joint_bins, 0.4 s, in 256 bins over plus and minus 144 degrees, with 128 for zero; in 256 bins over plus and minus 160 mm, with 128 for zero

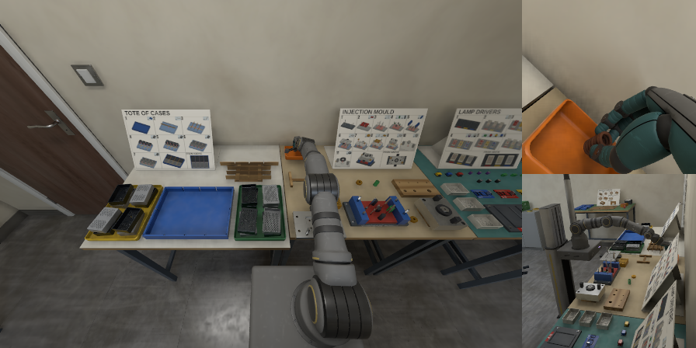R joints 1 71 -6 42 17 14 -12, 775 -33 49, 30 -2 -95, 95 -4 30, 10, tips 13 29 104, 20 51 105, 5 52 105. Torso joints 554. Base. Head 0 48. Camera 19 159 675, 67 0 -74, 0 -100 0

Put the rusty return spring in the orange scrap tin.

128 129 128 128 128 127 128 30 127 119 131 129 132 129 128 133 130 128 128 128 128 128 128
